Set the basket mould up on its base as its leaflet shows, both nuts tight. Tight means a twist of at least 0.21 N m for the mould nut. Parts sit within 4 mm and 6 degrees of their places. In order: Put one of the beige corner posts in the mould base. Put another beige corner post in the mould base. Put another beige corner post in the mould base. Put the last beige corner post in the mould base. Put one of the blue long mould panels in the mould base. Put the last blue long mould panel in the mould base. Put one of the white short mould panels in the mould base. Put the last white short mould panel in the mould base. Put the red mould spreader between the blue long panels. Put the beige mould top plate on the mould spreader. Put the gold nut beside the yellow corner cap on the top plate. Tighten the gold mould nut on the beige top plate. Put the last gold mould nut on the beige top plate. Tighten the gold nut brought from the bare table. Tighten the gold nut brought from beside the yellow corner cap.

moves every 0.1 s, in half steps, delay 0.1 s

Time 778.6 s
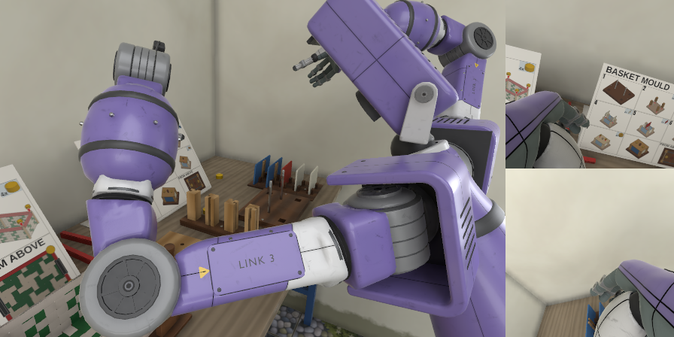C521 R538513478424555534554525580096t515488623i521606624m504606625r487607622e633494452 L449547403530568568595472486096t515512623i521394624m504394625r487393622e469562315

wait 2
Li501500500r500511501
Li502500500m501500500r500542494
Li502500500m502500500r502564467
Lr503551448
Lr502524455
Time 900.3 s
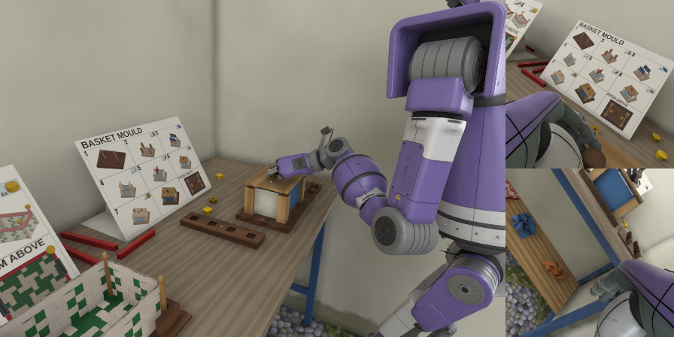C521 R650635467494593536405485526096t515488623i521606624m504606625r487607622e720540417 L524590477471559576593499536020t515473624i524438626m506438625r490457556e578582379

L500510500
L500508500
hold
hold
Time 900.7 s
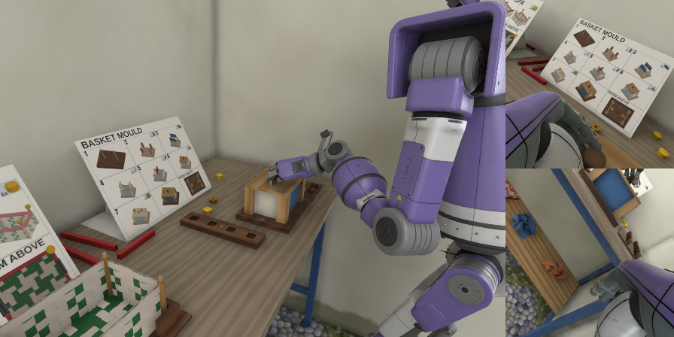C521 R650635467494593536405485526096t515488623i521606624m504606625r487607622e720540417 L524592477471559576593499536021t515474624i525438626m506438625r490457556e578582379

Lt501490498i499507498m500504499
L500498500t500498500i500501500m500501500
Lt500501500i500499500m500499500
Lt500501500i500498500m500498500
Lt500501500i500498500m500498500
Lt500502500i500497500m500497500
Lt500507500i499491500m500492500r500501503
Li499491499r500501505
Lt500503500i499494499r500501505
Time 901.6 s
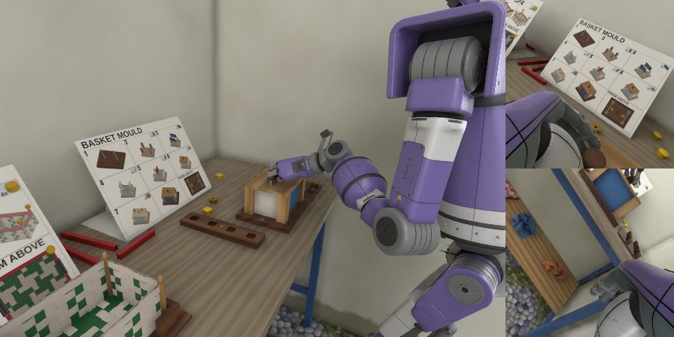C521 R650635467494593536405485526096t515488623i521606624m504606625r487607622e720540417 L524592477471559576593499536033t515479624i524431626m506431625r490457557e578582379

Lt500499500m500498500r500501505
L500498498t501500500i500498500m500497500r500501505
L503486493t500502500i500497500m500496500r500501504
L503474484500502500500t500502500r500501503e490498488
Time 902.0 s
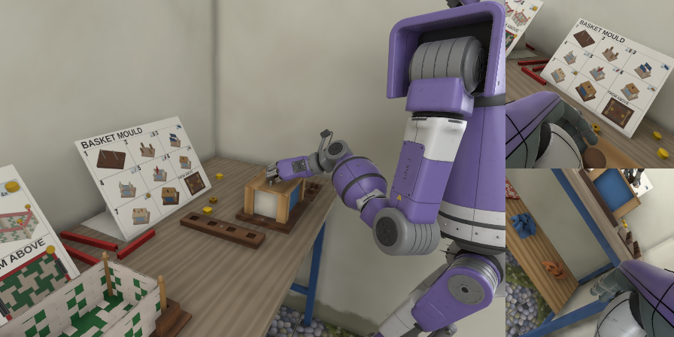C521 R650635467494593536405485526096t515488623i521606624m504606625r487607622e720540417 L524591477471559576593499536039t515480624i523426625m506426625r490459564e578582378

L493466482494508499500e470494484
L478466490486518499500e444490485
L450474505475534501500e404478492
L427490519465548502500e369462496
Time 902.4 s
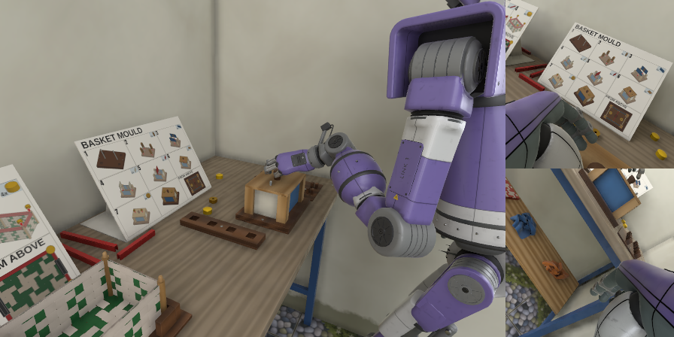C521 R650635467494593536405484526096t515488623i521606624m504606625r487607622e720540417 L521585474478563574596500528043t515482624i523424625m506424625r490460566e567579376

L414494527459556502500e351444503
L411494528459556502500e359430512
L409494530459556502500
L405496531458556504500
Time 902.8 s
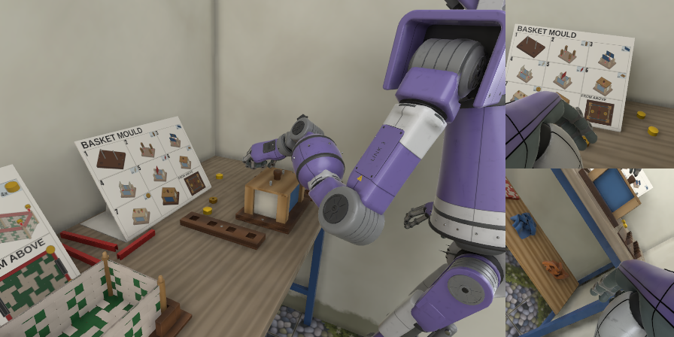C521 R650635467494593536405484526096t515488623i521606624m504606625r487607622e720540417 L505584479502582557599505489043t515482624i523424625m506424625r490460566e539566378

L400508534461556513500
L396522535465558522500
L409556532469556525500
L424584526471556527500
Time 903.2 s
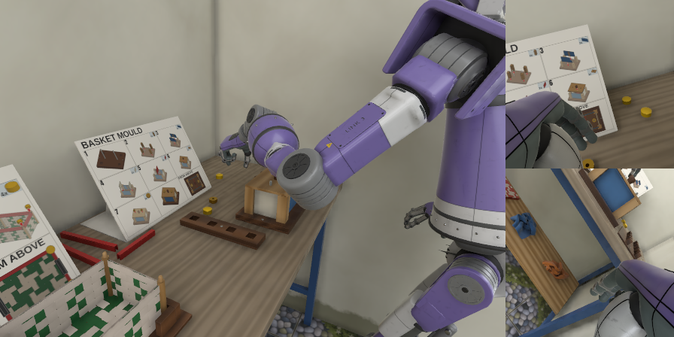C521 R650635467494593536405485526096t515488623i521606624m504606625r487607622e720540417 L486588485511595530586506450043t515482624i523424625m506424625r490460566e524554388

L436602525471554527500
L443598524473550525500
L458572519480536521500
L475546512487524514500
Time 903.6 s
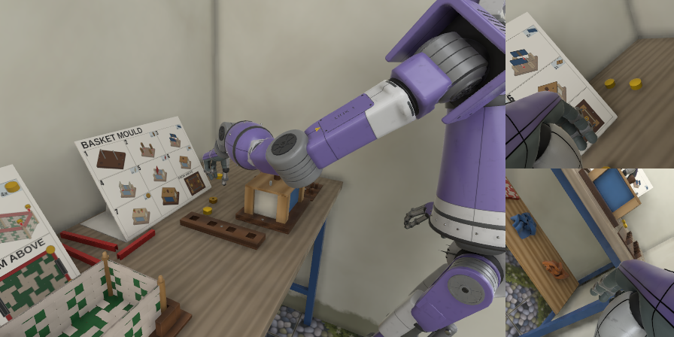C521 R650635467495593536405485526096t515488623i521606624m504606625r487607622e720540417 L472607489501600508561506421043t515482624i523424625m506424625r490460566e522551402

L489524504495512507500
hold
hold
hold
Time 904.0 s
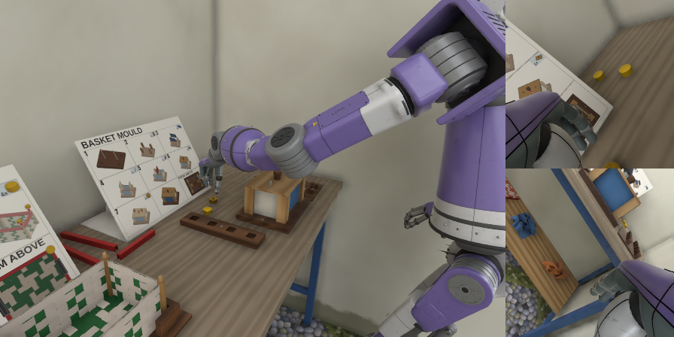C521 R650635467494593536405485526096t515488623i521606624m504606625r487607622e720540417 L470611489497600504555505417043t515482624i523424625m506424625r490460566e523550405

hold
L502502500
hold
L502502502
hold
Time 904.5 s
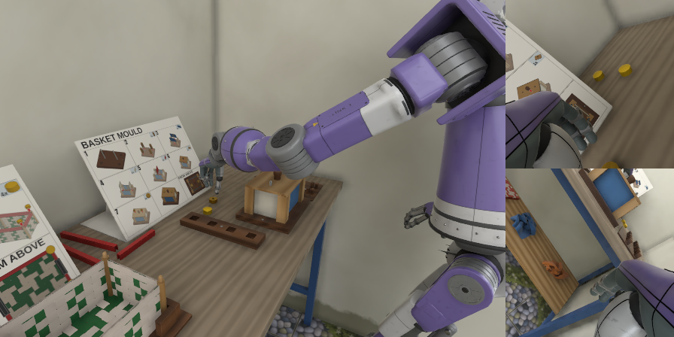C521 R650635467494593536405485526096t515488623i521606624m504606625r487607622e720540417 L470611489497600505555505417043t515482624i523424625m506424625r490460566e523550405

hold
hold
L500512500
L500526500
L500540500
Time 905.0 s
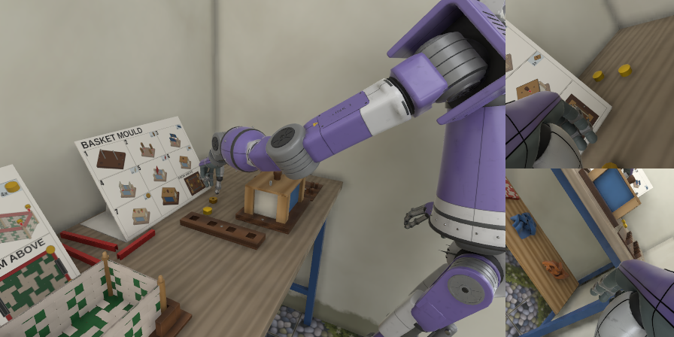C521 R650635467494593536405485526096t515488623i521606624m504606625r487607622e720540417 L470612490497600505555505417043t515482624i523424625m506424625r490460566e523550405

L498542500
L500540502
L500532502
L500520502
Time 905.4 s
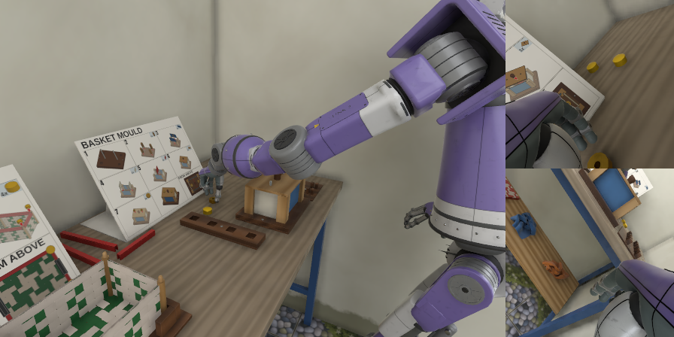C521 R650635467494593536405485526096t515488623i521606624m504606625r487607622e720540417 L470621490497600505555505417043t515482624i523424625m506424625r490460566e526552410

hold
L500500500
hold
Lt500496500i500503500m500503500
Lt500494500i500505500m500505500
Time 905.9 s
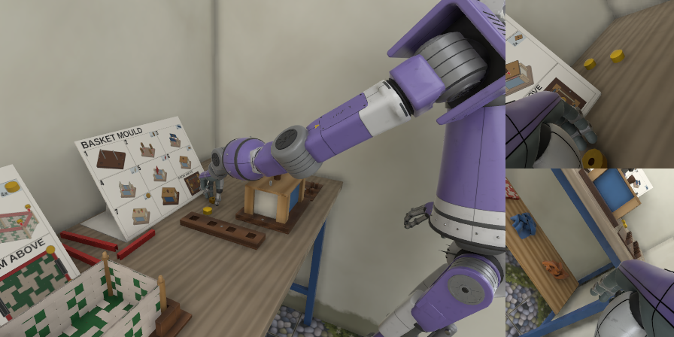C521 R650635467494593536405485526096t515488623i521606624m504606625r487607622e720540417 L470623490497600505555505417043t515482624i523424625m506424625r490460566e526552411

Lm500505500
Lt500495500i500505500m500505500
Lt500496500i500505500m500505500
Lt500496500i500505500m500505500
